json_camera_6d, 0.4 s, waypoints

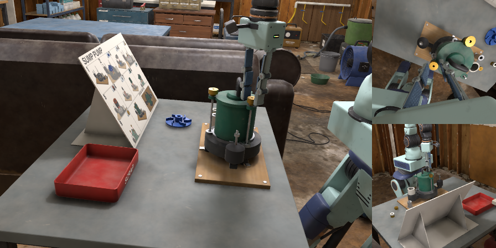R 169 -76 890, -5 91 40, -56 -36 75, 34. Base. Camera 481, 5 -91 -40
{"arm": {"position": [0.169, -0.076, 0.890], "rotation": [-0.828, 0.186, -0.529, -0.559, -0.360, 0.747], "gripper": 0.034}, "base": [0.000, 0.000, 0.000]}

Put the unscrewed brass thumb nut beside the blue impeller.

{"arm": {"position": [0.169, -0.076, 0.889], "rotation": [-0.932, -0.192, 0.306, 0.357, -0.359, 0.862], "gripper": 0.034}, "base": [0.000, 0.000, 0.000]}
